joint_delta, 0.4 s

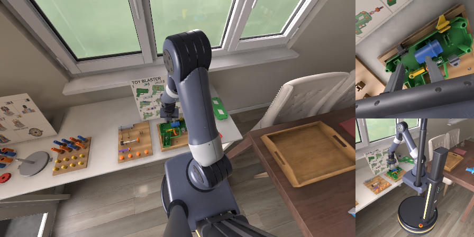R joints -15 41 107 0 32 29, 418 94 830, 0 0 -100, -25 -97 0, 43. Torso joints 507. Base. Head -13 58. Camera 8 138 1519, 52 -12 -85, -23 -97 0

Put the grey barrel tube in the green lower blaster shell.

R365548383501567886493 B500500500
